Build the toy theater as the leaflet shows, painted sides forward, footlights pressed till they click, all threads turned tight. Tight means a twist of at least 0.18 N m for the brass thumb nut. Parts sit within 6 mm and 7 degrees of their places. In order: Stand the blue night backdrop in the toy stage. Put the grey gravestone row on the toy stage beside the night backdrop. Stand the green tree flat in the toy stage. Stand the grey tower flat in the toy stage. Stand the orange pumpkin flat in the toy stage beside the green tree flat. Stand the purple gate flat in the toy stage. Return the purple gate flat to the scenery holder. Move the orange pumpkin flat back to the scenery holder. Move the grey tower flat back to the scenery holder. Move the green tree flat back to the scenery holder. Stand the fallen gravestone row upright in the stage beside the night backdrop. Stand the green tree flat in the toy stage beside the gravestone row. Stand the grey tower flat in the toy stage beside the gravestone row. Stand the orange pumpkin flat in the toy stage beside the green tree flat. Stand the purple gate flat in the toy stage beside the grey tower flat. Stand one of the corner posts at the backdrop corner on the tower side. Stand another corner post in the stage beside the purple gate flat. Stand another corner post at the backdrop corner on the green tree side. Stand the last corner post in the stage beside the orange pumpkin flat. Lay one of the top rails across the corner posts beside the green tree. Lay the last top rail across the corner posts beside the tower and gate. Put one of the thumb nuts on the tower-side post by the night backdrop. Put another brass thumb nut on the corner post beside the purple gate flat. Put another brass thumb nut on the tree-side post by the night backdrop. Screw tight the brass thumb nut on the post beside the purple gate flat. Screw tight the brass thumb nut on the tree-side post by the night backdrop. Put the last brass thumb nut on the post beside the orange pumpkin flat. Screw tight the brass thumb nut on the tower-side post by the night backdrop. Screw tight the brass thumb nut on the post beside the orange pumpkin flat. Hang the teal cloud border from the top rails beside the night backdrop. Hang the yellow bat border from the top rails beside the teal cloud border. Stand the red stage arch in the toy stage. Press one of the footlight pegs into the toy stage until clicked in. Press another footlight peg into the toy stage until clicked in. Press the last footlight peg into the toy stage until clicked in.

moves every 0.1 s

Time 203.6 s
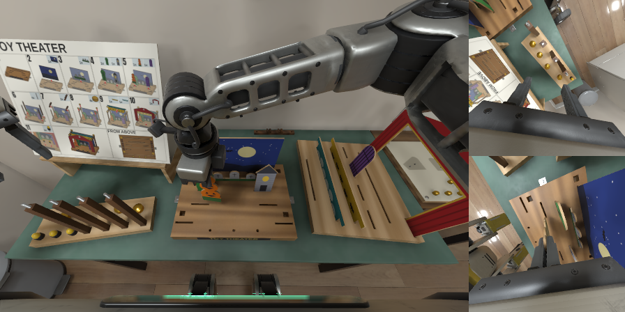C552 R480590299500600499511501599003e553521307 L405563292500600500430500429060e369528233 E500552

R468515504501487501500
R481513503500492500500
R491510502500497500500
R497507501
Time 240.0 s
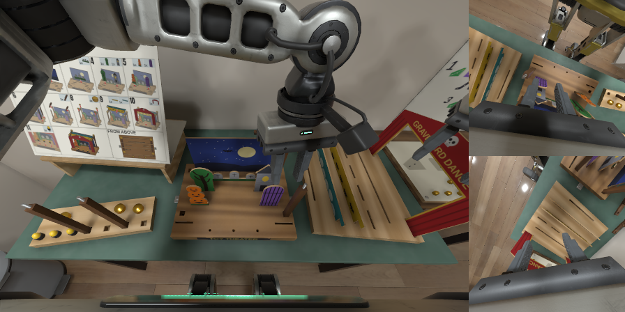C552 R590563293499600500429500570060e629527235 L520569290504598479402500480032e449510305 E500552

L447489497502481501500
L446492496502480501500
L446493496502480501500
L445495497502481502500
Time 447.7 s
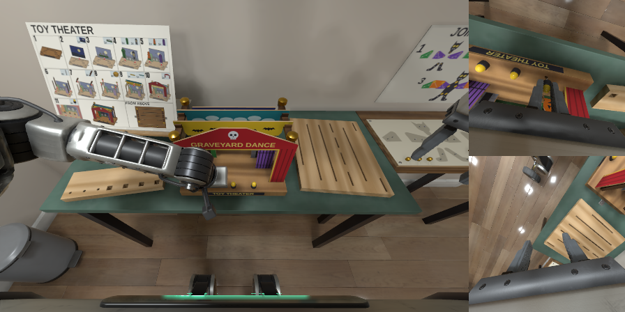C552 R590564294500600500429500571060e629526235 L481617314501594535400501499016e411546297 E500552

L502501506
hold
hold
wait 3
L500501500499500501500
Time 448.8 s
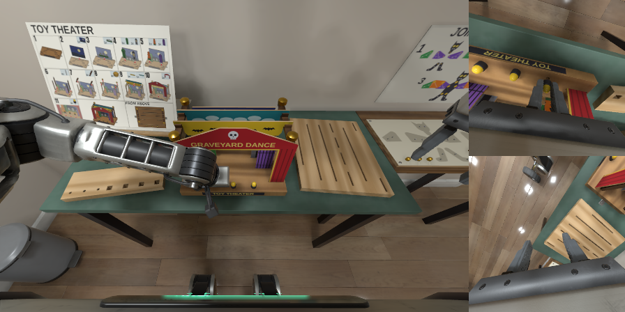C552 R590564294500600500429500571060e629526235 L482620315500594534400500500016e412547298 E500552

L500506499
L499507500
L499508500
L499508500
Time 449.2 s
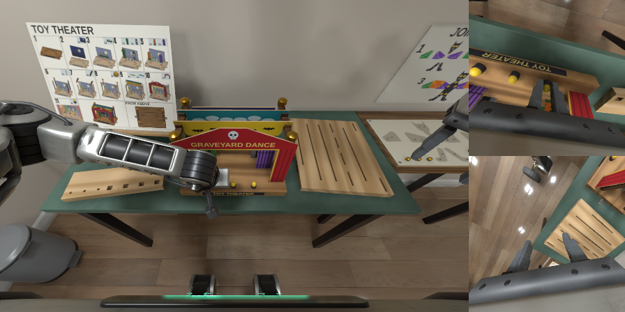C552 R590564294500600500429500571060e629526236 L482621315500594535400501500016e413548298 E500552

L499510500
L499512500499500501500
L499513500
L499513500
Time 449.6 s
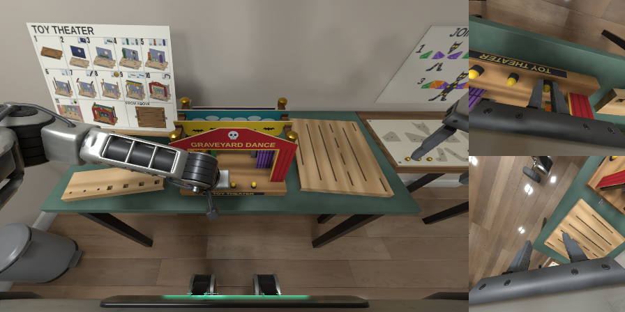C552 R590564294500600500429500571060e629526236 L482622316500594535400500500016e413549298 E500552

L499515500
L499517499
L500501501500500500500
L500500500498500500500
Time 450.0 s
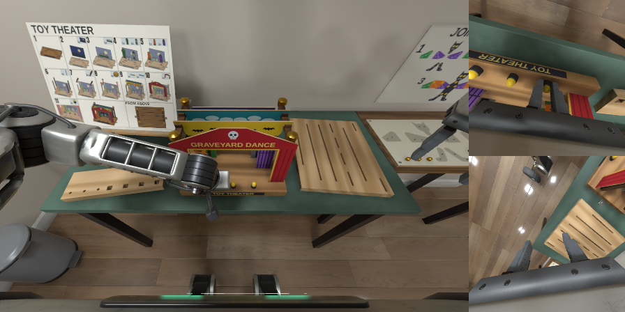C552 R590564293500600500429500571060e629526235 L482622315500593536400500500016e413549297 E500552

hold
hold
hold
hold
hold
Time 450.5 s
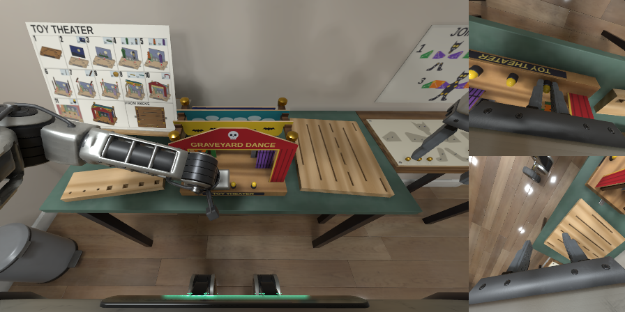C552 R590563294500600500429500571060e629526235 L482623315500594535400500500016e413549297 E500552

L500500500499500500500
hold
hold
L500500500500500500512
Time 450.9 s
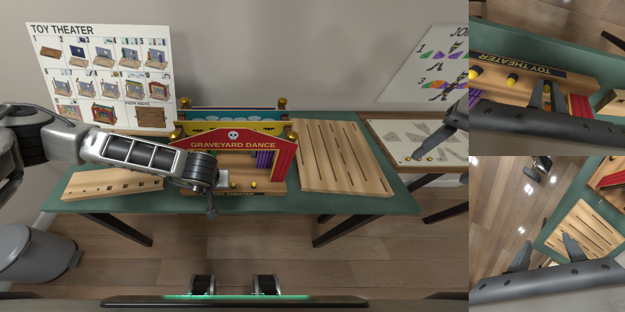C552 R590564294500600500429500571060e629526235 L482623315500594534400500500016e413548297 E500552

L500500499
L500493497
L499484494
L495479493
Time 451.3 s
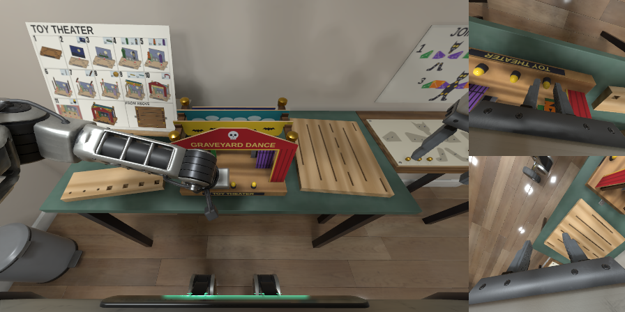C552 R590564294500600500429500571060e629526235 L481618313500594534400500500028e412547298 E500552

L488481491500500500532
L476487489499499500500
L465494487
L457497486499498500500
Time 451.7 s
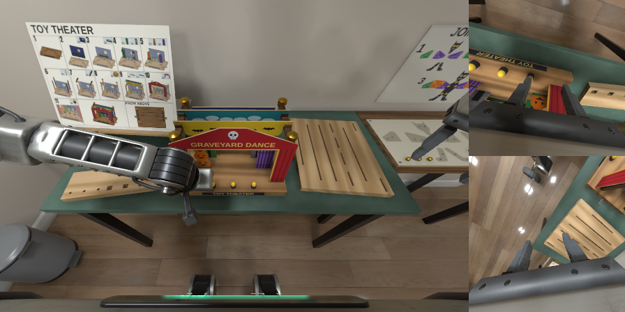C552 R590564294500600500429500571060e629526235 L470613308500594533400500499060e402543293 E500552

L452496486498497500500
L450496490496497500500
L449497495494496500500
L450497503493495500500
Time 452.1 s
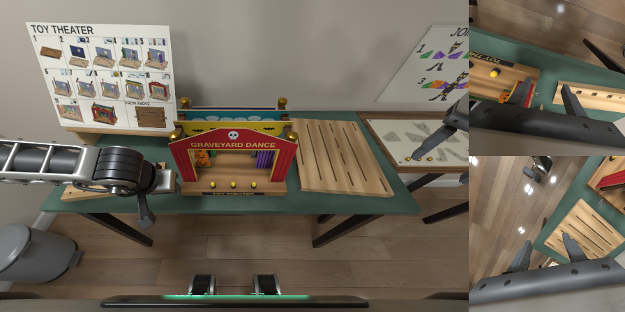C552 R590564294500600500429500571060e629526235 L448611305498596527400500493060e384537276 E500552

L452496511491494500500
L455495521489492499500
L460496527487491498500
L467496529487491498500
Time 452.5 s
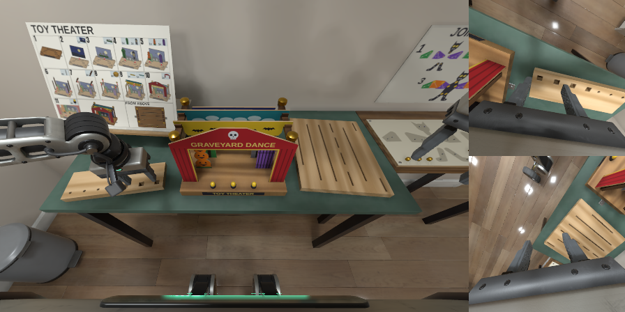C552 R590564294500600500429500571060e629526235 L429610314499599510402501481060e377532266 E500552

L474495528489492499500
L483496520493495499500
L490497512496497499500
L495499505
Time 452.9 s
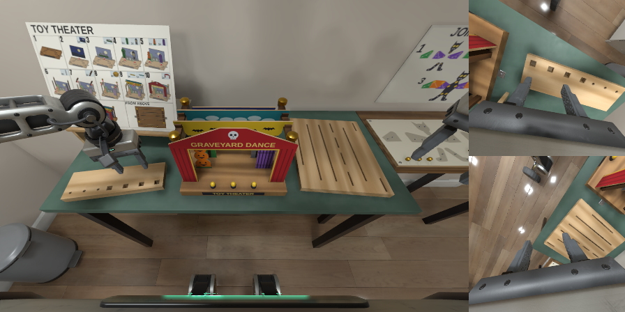C552 R590564294500600500429500571060e629526235 L423608322500600500403500474060e378531269 E500552

hold
hold
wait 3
L500501500
Le501497502
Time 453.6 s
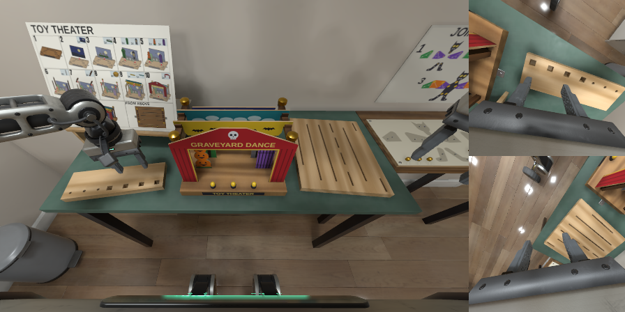C552 R590564294500600500429500571060e629526235 L423608322500600500403500474060e378531269 E500552

hold
hold
hold
hold
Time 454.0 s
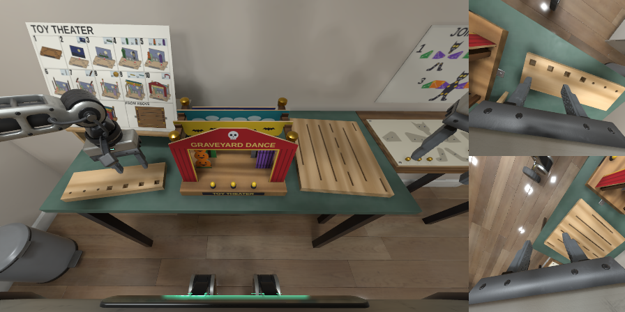C552 R590564294500600500429500571060e629526235 L423608322500600500403500474060e379530269 E500552

hold
hold
hold
hold
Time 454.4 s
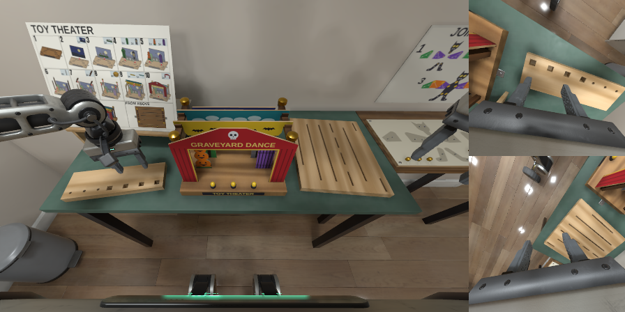C552 R590564294500600500429500571060e629526235 L423608322500600500403500474060e379530269 E500552

done
